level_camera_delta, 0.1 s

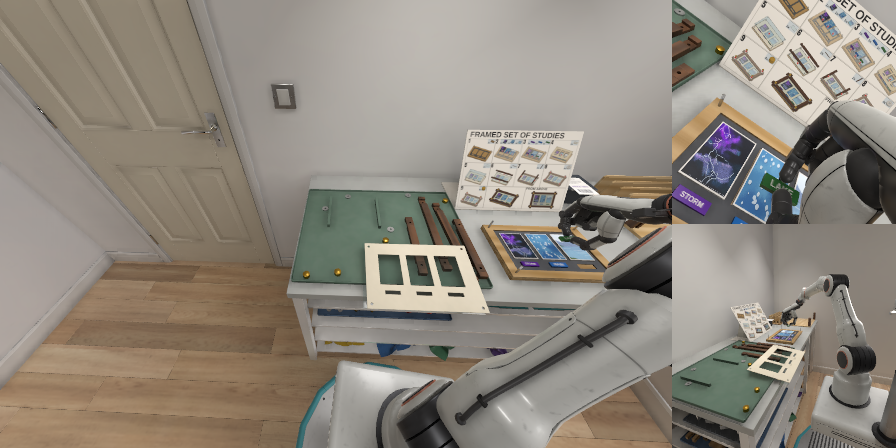R 693 505 438, -3 100 -1, 3 2 100, 1, tips 24 50 155, 26 81 157, 9 64 89, -14 61 79, -31 60 72. Base. Camera 609, 0 71 71, 100 0 0

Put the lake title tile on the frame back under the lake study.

R556502478499503499499t501506498i501496498m500500500r500500500l501500500
